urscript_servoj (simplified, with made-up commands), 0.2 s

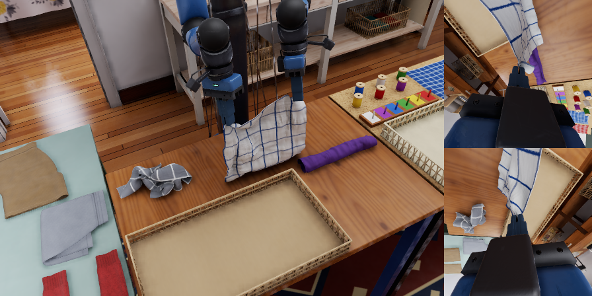R joints 10 15 105 2 -107 -131, 535 -290 279, 24 0 -97, 83 52 21, 2. L joints -35 26 87 -9 -101 -94, 534 -75 278, 28 0 -96, -77 59 -22, 2. Torso joints 836. Base. Camera 1200 -554 872, -67 24 -70, 40 91 -7
right: servoj([0.1745, 0.2608, 1.8383, 0.0388, -1.8673, -2.2793])
right: rq_move(250)
left: servoj([-0.6177, 0.4603, 1.5215, -0.1544, -1.7580, -1.6362])
left: rq_move(250)
set_torso([0.836])
set_base([0.000, 0.000, 0.0000])

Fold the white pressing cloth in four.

right: servoj([0.1744, 0.2611, 1.8369, 0.0383, -1.8668, -2.2799])
right: rq_move(255)
left: servoj([-0.6186, 0.4646, 1.5172, -0.1544, -1.7585, -1.6348])
left: rq_move(255)
set_base([0.000, 0.000, -0.0003])
